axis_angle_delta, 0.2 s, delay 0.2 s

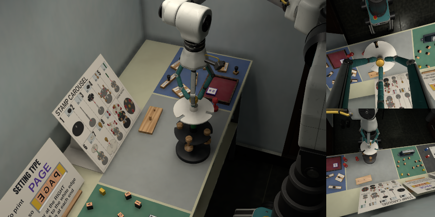R 398 -56 256, 1 0 -100, 67 74 0, 28, tips 0 -21 199, 18 10 199, -16 10 198. Base. Camera 74 830 1140, 31 -64 -70, -91 -40 -4

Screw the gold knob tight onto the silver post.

position: 0.0 0.1 0.0; rotation: 0.02 0.00 1.00 4.5; gripper: 3.1; thumb: 0.0 -0.1 0.0; index: 0.1 0.1 0.0; middle: -0.3 0.1 0.1
